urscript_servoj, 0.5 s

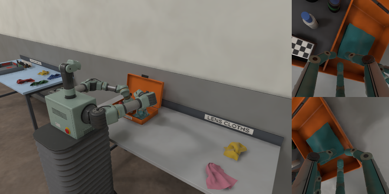R joints 94 22 -111 82 -119 68 22, 639 -99 75, 33 7 -94, -85 -41 -33, 26, tips 0 -21 147, 18 11 146, -18 10 147. L joints 86 14 -97 75 -131 80 7, 641 28 74, 33 -8 -94, 75 -58 32, 26, tips 0 21 146, 18 -10 147, -18 -11 146. Torso joints 369. Base. Camera -578 -988 966, 74 52 -43, 58 -81 1
servoj([1.6412, 0.3774, -1.9410, 1.4305, -2.0802, 1.1881, 0.3927]) # right
rq_move(209) # right
set_thumb([0.000, -0.021, 0.147]) # right
set_index([0.018, 0.011, 0.146]) # right
set_middle([-0.018, 0.010, 0.147]) # right
servoj([1.4985, 0.2437, -1.6946, 1.3155, -2.2846, 1.4049, 0.1208]) # left
rq_move(208) # left
set_thumb([0.000, 0.021, 0.146]) # left
set_index([0.018, -0.010, 0.147]) # left
set_middle([-0.018, -0.011, 0.146]) # left
set_torso([0.369])
set_base([0.000, 0.000, 0.0000])

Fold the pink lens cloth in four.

servoj([1.7955, 0.4224, -1.9309, 1.4894, -1.9527, 1.3524, 0.2690]) # right
rq_move(130) # right
set_thumb([0.000, -0.047, 0.147]) # right
set_index([0.040, 0.023, 0.146]) # right
set_middle([-0.040, 0.023, 0.147]) # right
servoj([1.6487, 0.2943, -1.6882, 1.3863, -2.1668, 1.5651, 0.0344]) # left
rq_move(126) # left
set_thumb([0.000, 0.047, 0.146]) # left
set_index([0.041, -0.024, 0.147]) # left
set_middle([-0.042, -0.024, 0.146]) # left
set_base([0.000, 0.000, -0.0001])
